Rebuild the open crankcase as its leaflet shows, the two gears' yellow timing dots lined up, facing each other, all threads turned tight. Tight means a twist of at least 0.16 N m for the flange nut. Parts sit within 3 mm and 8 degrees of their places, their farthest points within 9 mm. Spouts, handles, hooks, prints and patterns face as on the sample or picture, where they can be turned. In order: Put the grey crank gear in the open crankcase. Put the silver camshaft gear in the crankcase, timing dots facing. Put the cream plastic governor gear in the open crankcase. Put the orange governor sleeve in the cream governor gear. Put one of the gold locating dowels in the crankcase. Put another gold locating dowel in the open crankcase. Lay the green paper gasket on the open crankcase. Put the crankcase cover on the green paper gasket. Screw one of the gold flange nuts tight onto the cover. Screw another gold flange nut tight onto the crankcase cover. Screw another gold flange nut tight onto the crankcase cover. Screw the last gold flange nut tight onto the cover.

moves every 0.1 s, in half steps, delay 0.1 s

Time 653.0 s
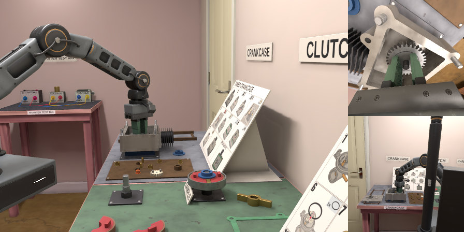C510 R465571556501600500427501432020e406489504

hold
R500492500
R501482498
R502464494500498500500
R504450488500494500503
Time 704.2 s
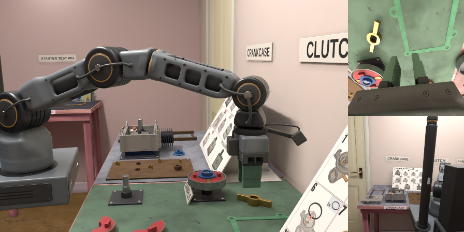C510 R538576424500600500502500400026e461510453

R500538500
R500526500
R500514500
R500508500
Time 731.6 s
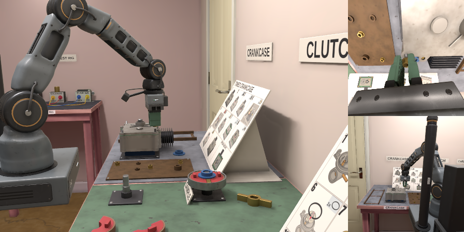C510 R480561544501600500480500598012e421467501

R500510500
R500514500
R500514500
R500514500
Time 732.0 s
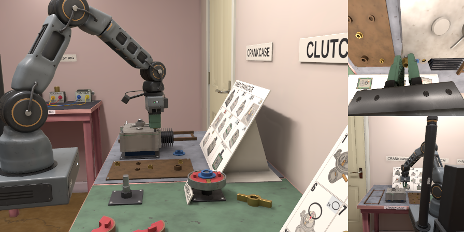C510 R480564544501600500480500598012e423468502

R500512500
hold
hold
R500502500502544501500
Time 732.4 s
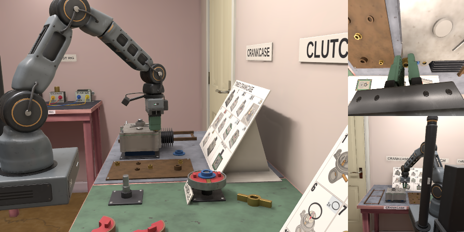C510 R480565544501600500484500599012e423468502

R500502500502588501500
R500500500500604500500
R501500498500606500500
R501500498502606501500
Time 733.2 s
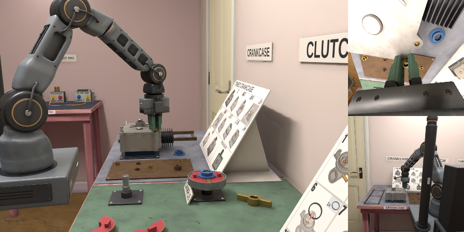C510 R480565544500600500597500525012e423468503

R500500500500604500500
R500500500500604500500
R500500500500604500500
R501500498500604500500
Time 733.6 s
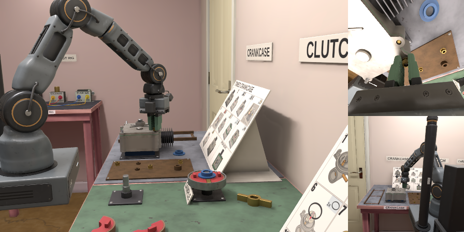C510 R480565544500600500586500449012e423468503

R500500497500606500500
R498500499500604500500
R498500499500604500500
R498500499500604500500
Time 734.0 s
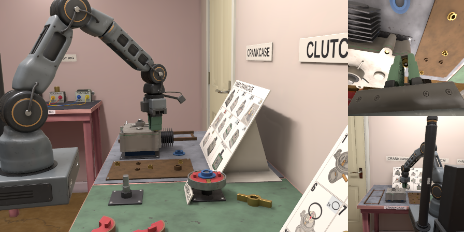C510 R480565544500600500524500403012e423468502

R498500499500604500500
R500500500500604500500
R500500500500606500500
R500500500500604500500
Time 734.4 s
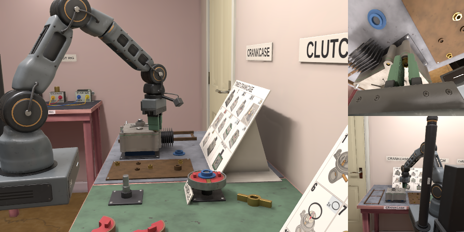C510 R480565544500600500447501415012e423468502

R500500500500604500500
R500500500500604500500
R500500500500604500500
R500500500500604500500
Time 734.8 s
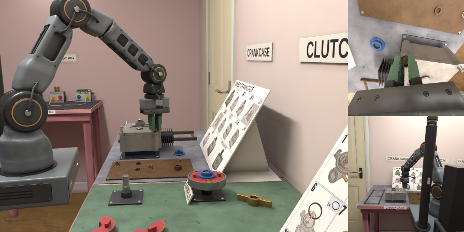C510 R480565544500600501402501479012e423468502

R500500500500604500500
R500500500500604500500
R500500500500598500500
R500500500500560500500
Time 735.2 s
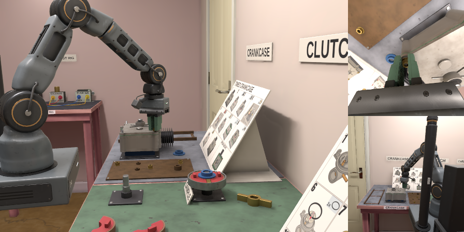C510 R480565544501600500415500553012e423468502

R500500500500520500500
R500500500500504500500
hold
hold
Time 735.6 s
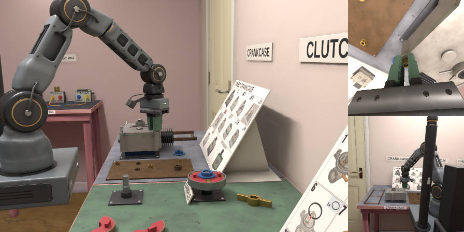C510 R480565544501600500421500561012e423468502

R500500500500500500510
R500500500500500500508
hold
hold
R500500500500492500500
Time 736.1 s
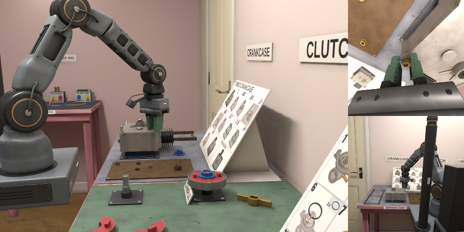C510 R480565544501600500420500560020e423468502

R500500500500456500500
R500500500500416500500
R500500500500398500500
R500500500500394500500
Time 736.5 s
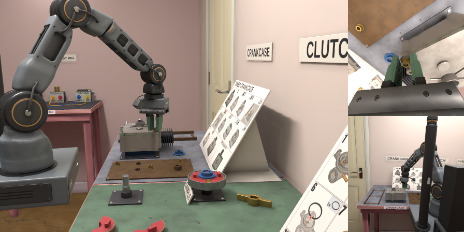C510 R480565544501600500401501512020e423468502

R500500500500394500500
R500500500500394500500
R501500498500394500500
R501500498500396500500
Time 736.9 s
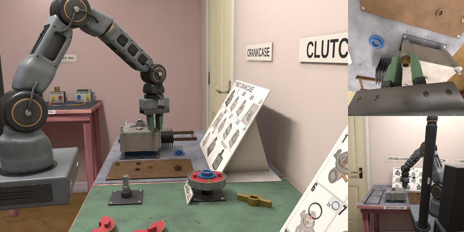C510 R480565544501600501423501436020e423468502

R500500500500396500500
R500500500500394500500
R500500500500394500500
R500500500500394500500
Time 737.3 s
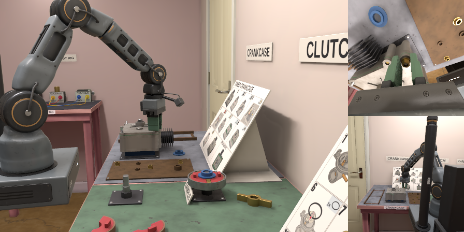C510 R480566544500600501492501400020e423468502

R500500500500394500500
R500500500500394500500
R500500500500394500500
R500500500500394500500
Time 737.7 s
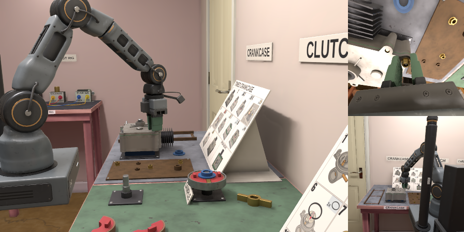C510 R480566544500600501566500425020e423468502

R500500500500394500500
R500500500500394500500
R500500500500396500500
R500500500500394500500
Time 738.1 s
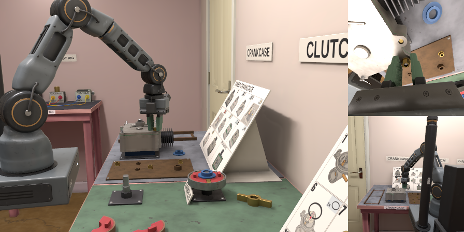C510 R480566544500600500600500496020e424468503

R500498500501394498500
R500498500501394498500
R500500500500396500500
R500502500500396500500
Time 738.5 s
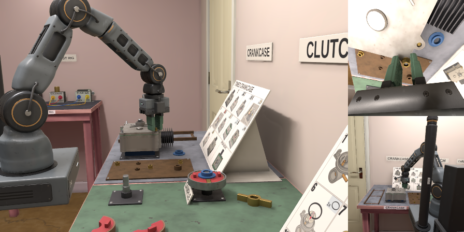C510 R480565544500600501572499569020e423468502

R500500500500394500500
R500498500500402500500
R500500500500438500500
hold
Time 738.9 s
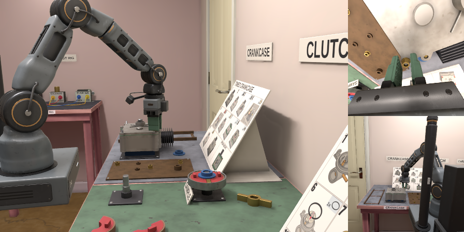C510 R480566544500600500514500599020e423468503

hold
R501498498500500500487
hold
R500500500
hold
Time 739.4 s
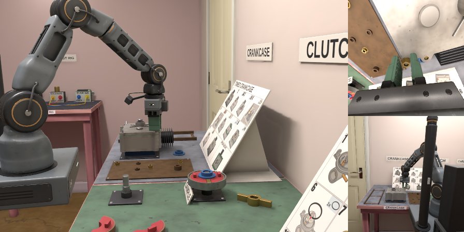C510 R480565544500600500513500599014e423468502

hold
hold
R500500500500508500500
R500500500500544500500
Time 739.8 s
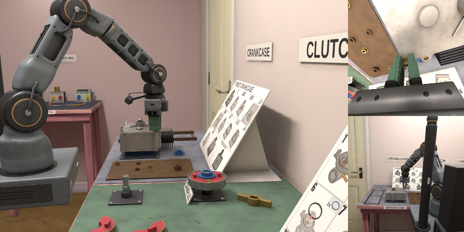C510 R480565544500600500515500599012e423468503

R500500500500584500500
R500500500500602500500
R500500500500606500500
R500500500500606500500
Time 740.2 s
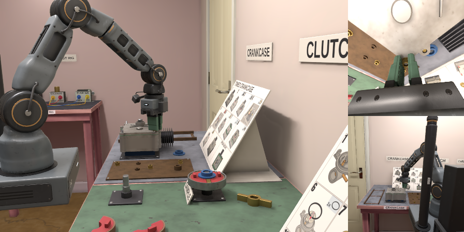C510 R480565544500600501569499572012e423468502

R500500500500604500500
R500500500500606500500
R500500500500606500500
R500500500500606500500
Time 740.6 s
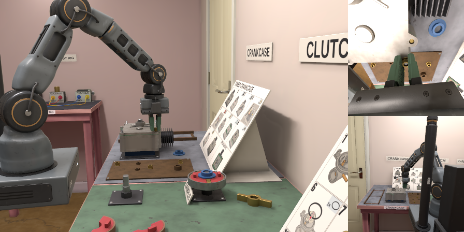C510 R480565544501600501599499490012e423468502

R500500500500604500500
R500500500500606500500
R500500500500608500500
R500500500500604500500
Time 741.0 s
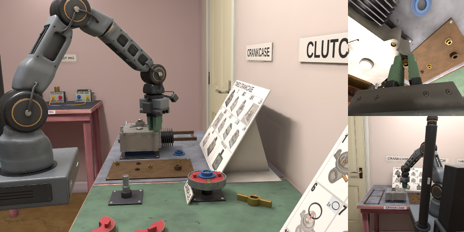C510 R480566544501600500561500421012e423468502

R500500500500604500500
R500500500500606500500
R500500500500606500500
R500500500500606500500
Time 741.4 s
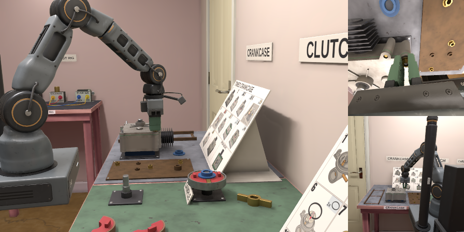C510 R480566544501600500496500400012e423468503

R500500500500606500500
R500500500500606500500
R501500498500606500500
R501500498500606500500
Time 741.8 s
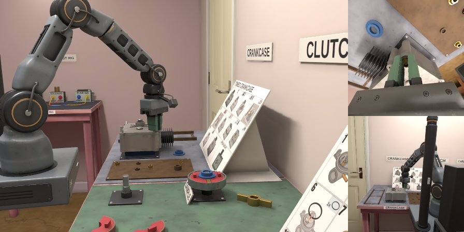C510 R480566544501600500425500434012e423468503

R501500498500606500500
R500500500500606500500
R500500500500604500500
R500500500500606500500
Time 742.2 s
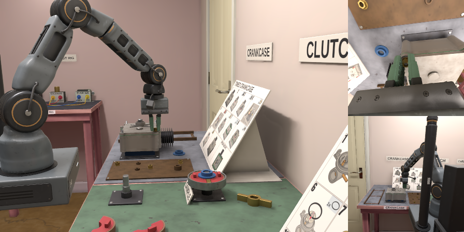C510 R480566544500600500400500507012e423468503

R500500500500600500500
R500500500500562500500
hold
hold
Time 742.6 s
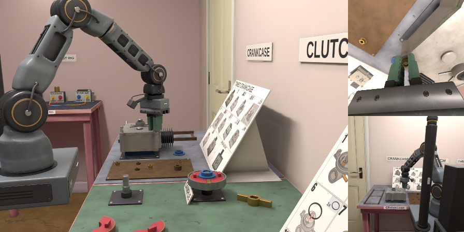C510 R480566544500600500421500561012e424468503

hold
R500500500500500500510
R500500500500500500508
hold
hold
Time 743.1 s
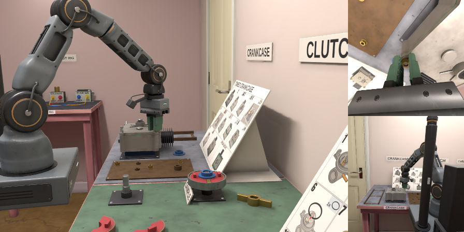C510 R480566544500600500421500561020e424468503

hold
hold
R501500498500476500500
R501500498500434500500
R500500500500404500500
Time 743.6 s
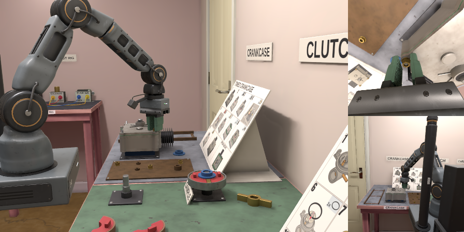C510 R480566544500600500409500541020e424468503

R500500500500396500500
R498500499500394500500
R500500500500394500500
R500500500500394500500
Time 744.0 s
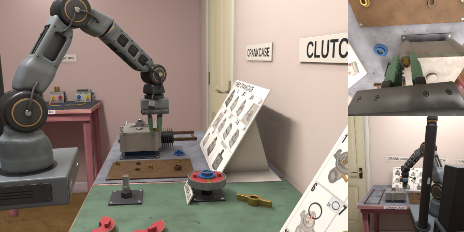C510 R480566544501600500407501463020e423468503

R500500500500394500500
R500500500500396500500
R500500500500396500500
R500500500500394500500
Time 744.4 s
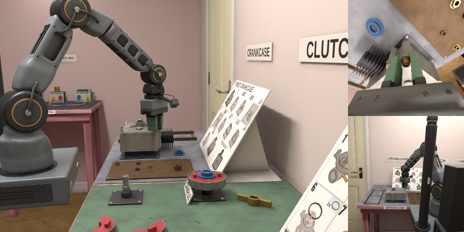C510 R480566544501600500463501407020e423468503

R500500500500394500500
R500500500499396502500
R500500500499394502500
R500500500500394500500
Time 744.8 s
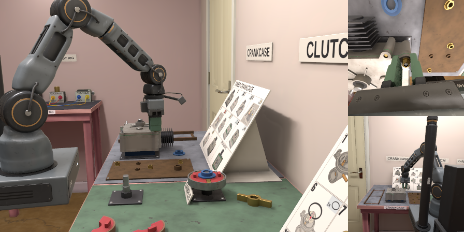C510 R480566544500600500541500409020e424468503

R500500500500396500500
R500500500500394500500
R500500500500394500500
R501498498500394500500
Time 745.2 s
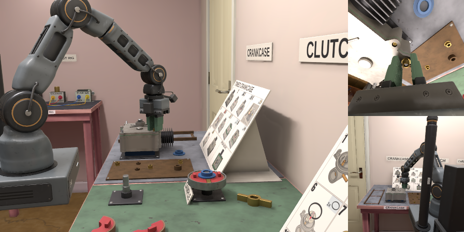C510 R480566544501600500594500467020e424468503

R501498498500394500500
R500500500500394500500
R500500500500396500500
R500500500500396500500
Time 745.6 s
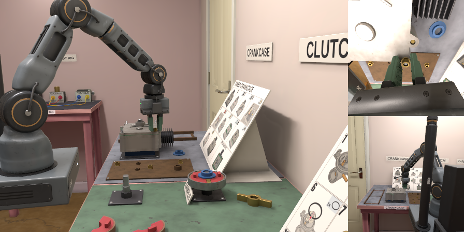C510 R480566544500600500589499545020e424468503

R500500500500394500500
R500500500500394500500
R500500500500394500500
R500500500500418500500
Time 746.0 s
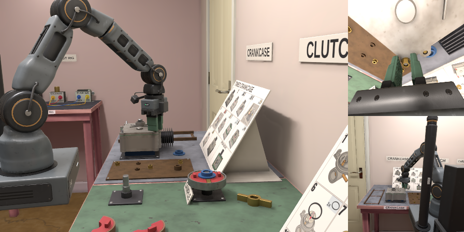C510 R480566544500600500530500596020e424468503

R500500500500462500500
hold
hold
R500500500500500500487
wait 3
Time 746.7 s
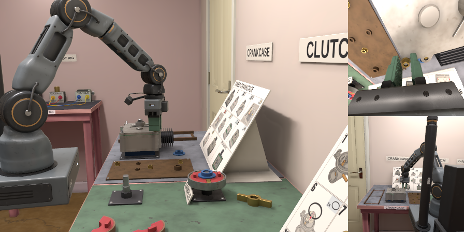C510 R480566544500600500513500599020e424468503

hold
hold
hold
hold
R500500500500524500500
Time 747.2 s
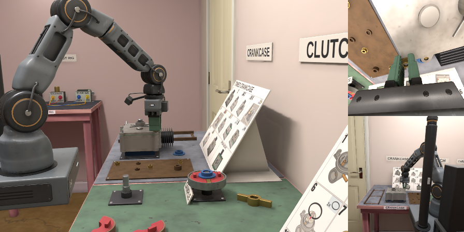C510 R480566544500600500513500599012e424468503

R500500500500568500500
R500500500500596500500
R500500500500604500500
R500500500500604500500
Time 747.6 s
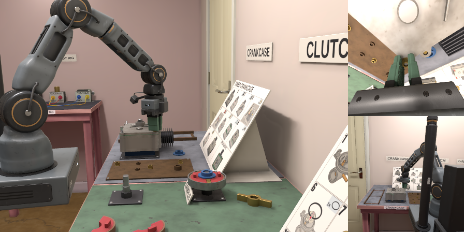C510 R480566544500600500569500572012e424468503

R500500500500606500500
R500500500500606500500
R500500500500606500500
R500500500500604500500
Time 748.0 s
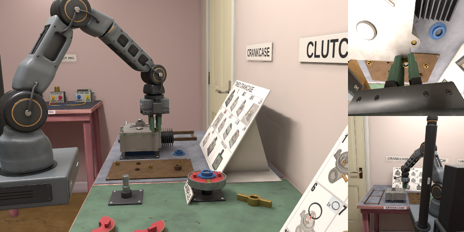C510 R480566544500600500600500500012e424468503

R500500500500604500500
R500500500500606500500
R500500500500606500500
R500500500500604500500
